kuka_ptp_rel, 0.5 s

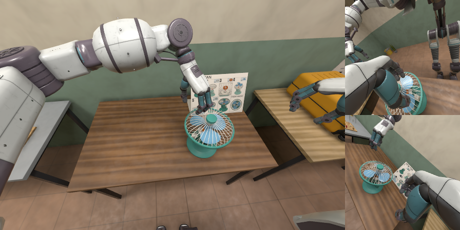R joints 62 120 -55 127 122 -37 -29, 425 -511 421, 0 1 -100, 87 49 0, 54, tips 21 21 153, 34 95 155, 9 95 154. L joints 104 23 -84 101 119 -78 -65, 531 -115 384, 1 0 -100, 76 65 1, 60, tips 21 -18 153, 34 -98 155, 9 -99 155. Torso joints 513. Camera 169 -5 760, 64 -5 -77, -7 -100 0

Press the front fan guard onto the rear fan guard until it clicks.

R: PTP_REL {A1 -0.02, A2 0.04, A3 0.08, A4 0.07, A5 -0.05, A6 0.01, A7 0.11}
R: GRIP(54.2)
L: PTP_REL {A1 0.01, A2 0.15, A3 0.06, A4 0.11, A5 0.03, A6 -0.05, A7 -0.02}
L: GRIP(60.1)
